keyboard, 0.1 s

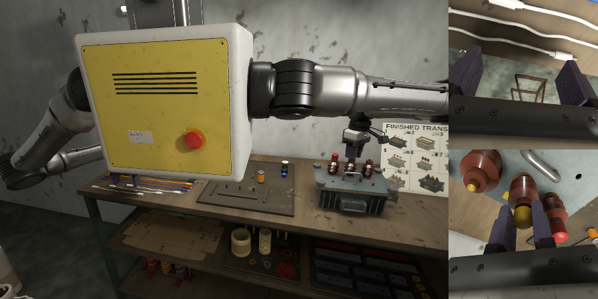R 487 372 798, -1 100 0, -86 0 -51, 23. L -463 513 886, 0 100 0, 98 0 -22, 94. Base. Camera 573, -1 38 92, 100 4 0

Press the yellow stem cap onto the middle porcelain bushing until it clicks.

R> f2 x23
